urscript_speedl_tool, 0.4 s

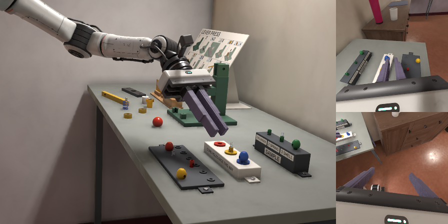R -236 7 432, 43 90 -4, -18 4 -98, 128. L 120 239 856, 48 57 -66, -80 -1 -59, 17. Base. Camera 325, 1 24 97, 100 -6 0

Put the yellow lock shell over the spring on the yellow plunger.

speedl(in_tool([0.000, 0.000, 0.000, 0.00, 0.00, 0.00]), a=5) # right
rq_move(0) # right
speedl(in_tool([0.012, 0.099, 0.018, -0.53, 0.01, 0.40]), a=5) # left
rq_move(197) # left
set_base([0.000, 0.000, 0.000])
